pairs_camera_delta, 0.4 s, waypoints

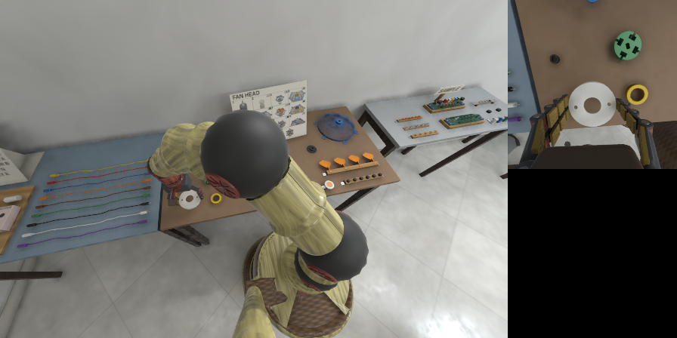R -291 132 764, -2 52 85, 99 -12 10, 92. Base. Camera 788, 1 -52 -86

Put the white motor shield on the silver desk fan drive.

position x=+128 y=-88 z=-12 rotation rx=+0.0 ry=+0.4 rz=-0.2 grip=-9 | base forward=+0 left=+0 turn_left=+0.0
